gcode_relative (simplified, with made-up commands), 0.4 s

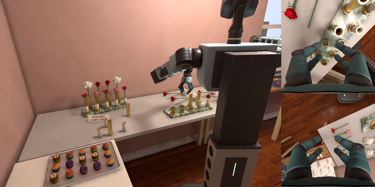R 502 -390 1135, 0 0 -100, 0 100 0, 32, tips 19 -24 131, 19 24 131, -19 24 131, -19 -24 131. L 463 119 964, 2 1 -100, -58 -82 -2, 34, tips 19 25 131, 19 -25 131, -19 -25 131, -19 25 131. Base. Camera -831 439 1442, 93 4 -35, 3 -100 -3

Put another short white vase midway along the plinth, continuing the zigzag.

T1 G91 G1 X-0.2 Y0.4 Z0.2
T2 G91 G1 X-39.9 Y83.5 Z4.8 A0.8 B0.6 C1.1 S33.3
